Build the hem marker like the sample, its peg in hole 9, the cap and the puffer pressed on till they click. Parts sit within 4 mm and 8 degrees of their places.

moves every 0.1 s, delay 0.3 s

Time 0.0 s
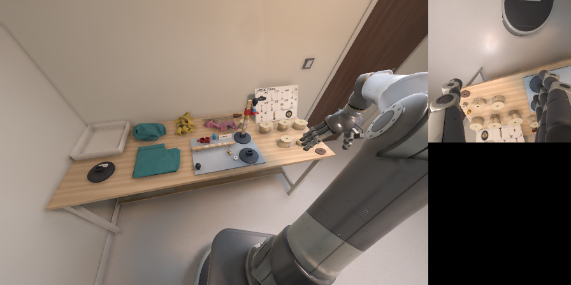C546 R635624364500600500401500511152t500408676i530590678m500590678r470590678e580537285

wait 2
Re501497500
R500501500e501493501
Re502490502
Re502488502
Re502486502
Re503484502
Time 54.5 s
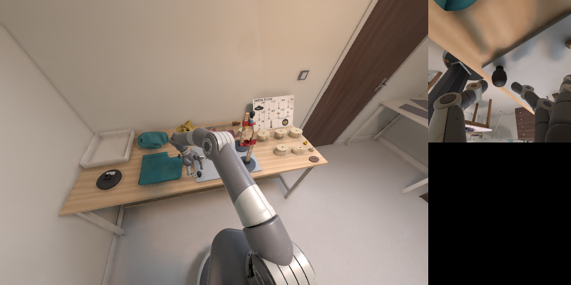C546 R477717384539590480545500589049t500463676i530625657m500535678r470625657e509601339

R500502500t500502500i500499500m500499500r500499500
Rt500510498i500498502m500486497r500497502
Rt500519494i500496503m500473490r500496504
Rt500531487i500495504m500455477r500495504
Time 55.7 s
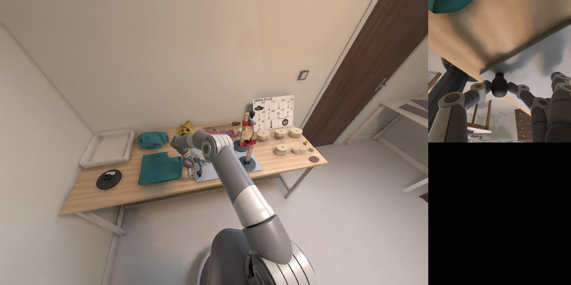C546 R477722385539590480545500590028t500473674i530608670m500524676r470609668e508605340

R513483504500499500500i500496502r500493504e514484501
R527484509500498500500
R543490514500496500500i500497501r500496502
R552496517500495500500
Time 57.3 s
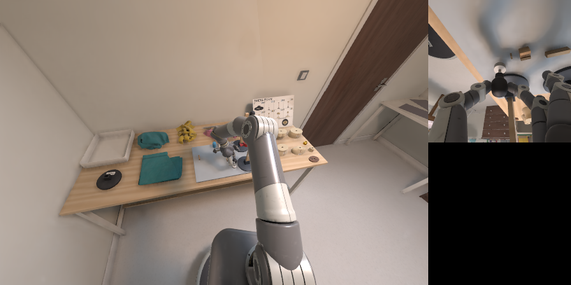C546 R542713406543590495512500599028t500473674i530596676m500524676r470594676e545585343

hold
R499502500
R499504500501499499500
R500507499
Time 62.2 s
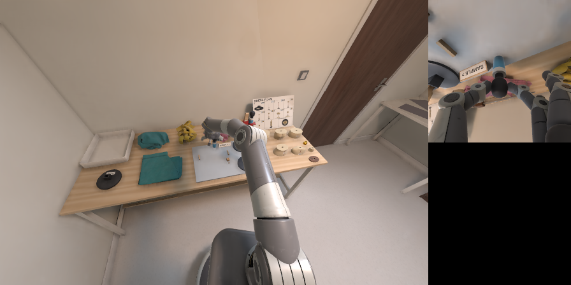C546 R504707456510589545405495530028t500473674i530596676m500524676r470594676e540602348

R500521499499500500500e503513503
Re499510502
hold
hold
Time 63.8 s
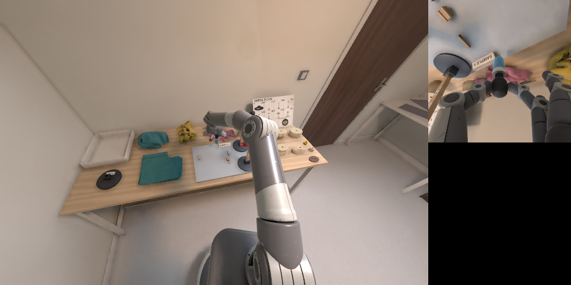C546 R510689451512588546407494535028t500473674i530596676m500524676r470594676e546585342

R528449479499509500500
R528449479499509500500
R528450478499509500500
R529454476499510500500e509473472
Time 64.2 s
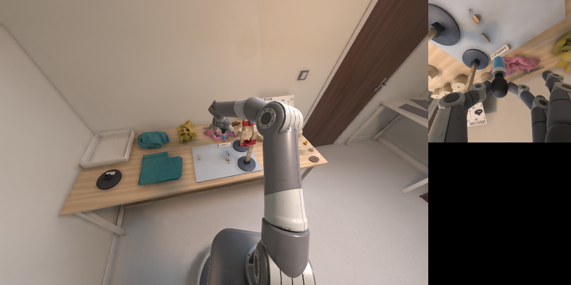C546 R522666442517588545412494546028t500473674i530596676m500524676r470594676e553566331

R530461473499511500500e508476472
R532474468499515499500e504478473
R533488464499518499500e501481475
R532499463499519500500
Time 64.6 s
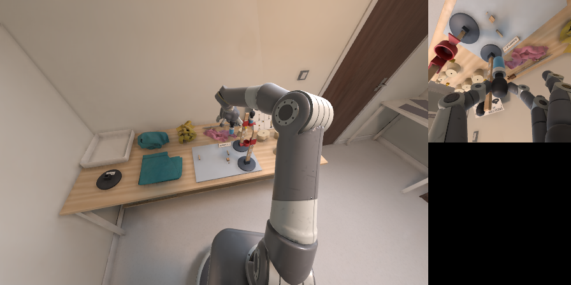C546 R537643431524588541420493560028t500473674i530596676m500524676r470594676e559549315

R529506465499519500500
R522507474499515500500
R513505484499509500500
R505502493
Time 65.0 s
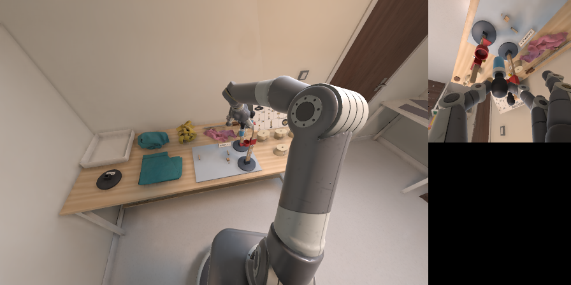C546 R551639415534588534438494578028t500473674i530596676m500524676r470594676e559542305

R501500498
hold
hold
hold
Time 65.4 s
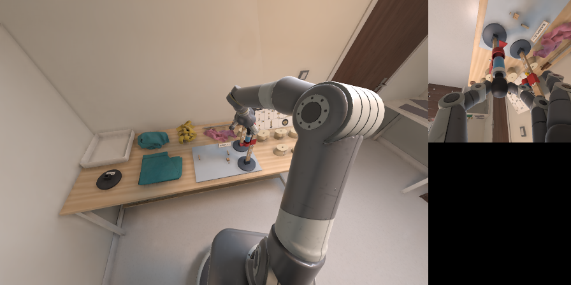C546 R556640409537588529447494585028t500473674i530596676m500524676r470594676e559541303

R499501499499501500500
R498503499
R498505499
R498506499499500500500
R499510499
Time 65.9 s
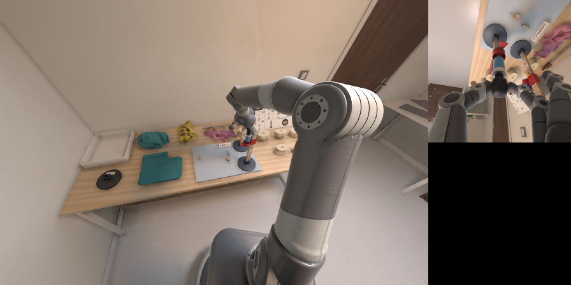C546 R556641409537588528448495585028t500473674i530596676m500524676r470594676e559541304

R500513500
R501513500
R501510500
R500505500
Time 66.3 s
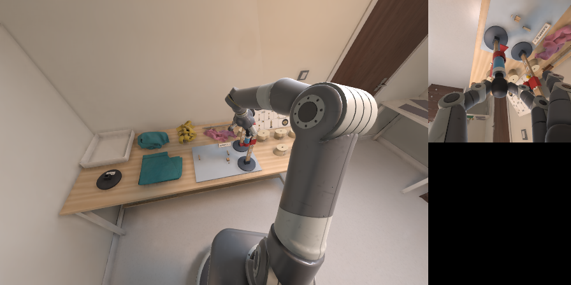C546 R555645409537589527448496585028t500473674i530596676m500524676r470594676e559542305

R500501500
hold
hold
hold
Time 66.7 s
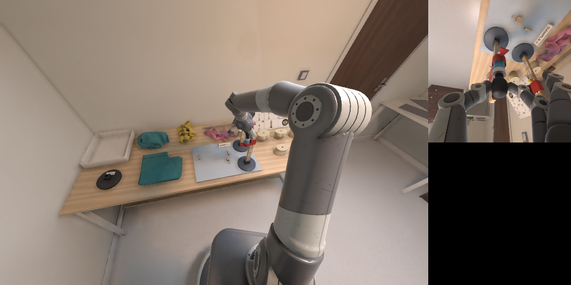C546 R556648409538589527448496586028t500473674i530596676m500524676r470594676e559543307

Rt500522492i500499500m500466485
R500500500t500505499i500499500m500491498
Rt500499500i500501500m500501500
Rt500498500i500501500m500502500
Rt500498500m500502500
hold
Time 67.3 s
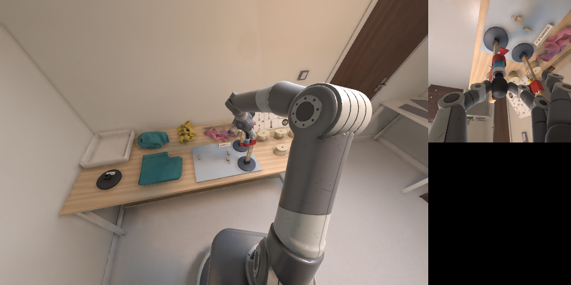C546 R556648409537589527448496585030t500472674i530595676m500526677r470594676e559543307

hold
hold
R499498500t500495500i500505497m500505500r500506497
R498494499t500493501i500516491m500507501r500518491
R497487498i500519489r500520489
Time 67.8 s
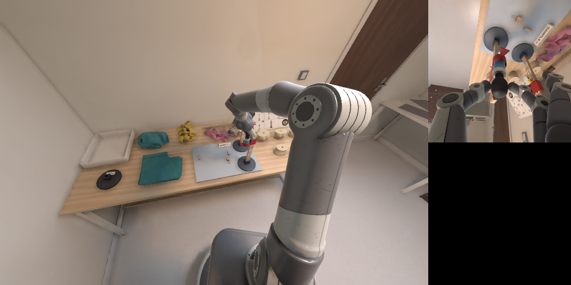C546 R556648409537589527448496585035t500470674i530596676m500528677r470594676e559543307

R496477497i500519487m500504501r500519488
R497468497t500494501i500514490m500506500r500513490
R500460500t500492501i500509492m500507500r500510492
R503459502i500505496m500506500
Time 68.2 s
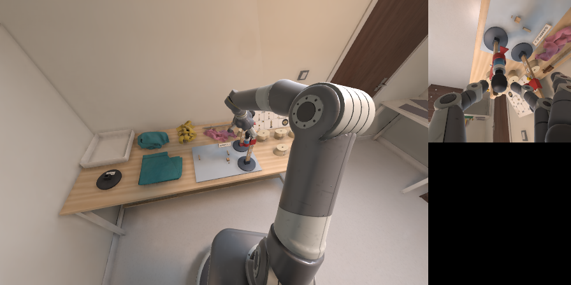C546 R554642408537589527448496585047t500464675i530614665m500535678r470614666e558541304

R504467503i500501499r500503497
R504479503t500498500i500505496r500501499
R502491501i500504496m500501500r500501499
Ri500502498r500504496
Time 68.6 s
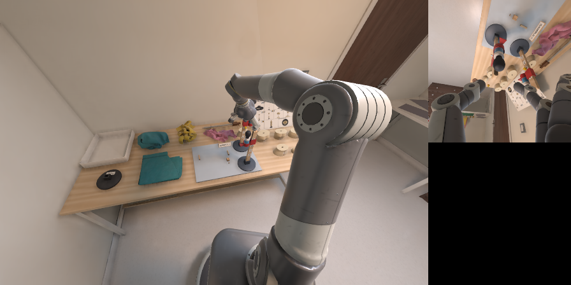C546 R555627408537589527448496585060t500457676i530621660m500541678r470624658e557538299

R500500500r500503497
Rr500503497
hold
hold
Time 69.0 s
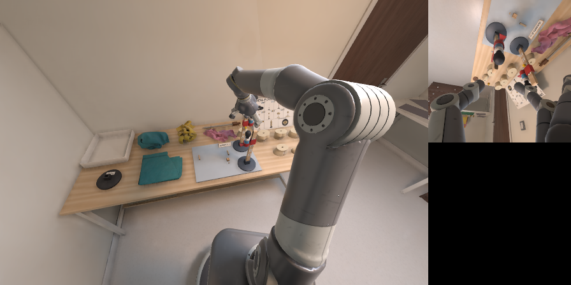C546 R555623409537589527448496585062t500456676i530625657m500542678r470623659e557538298

hold
hold
hold
hold
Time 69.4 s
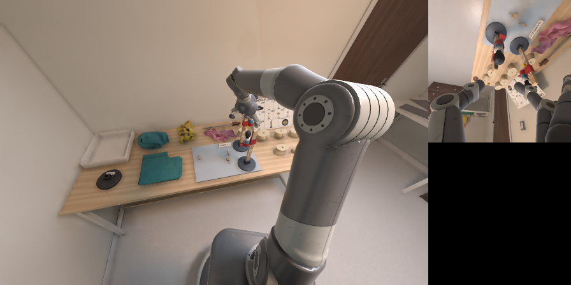C546 R555623409537589527448496585062t500456676i530625657m500542678r470622659e557538298

hold
hold
hold
hold
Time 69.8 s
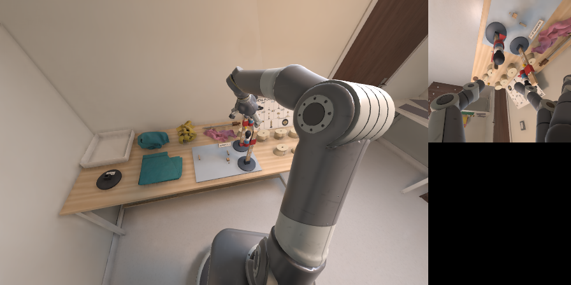C546 R555623409537589527448496585062t500456676i530625657m500542678r470622659e557538298

done
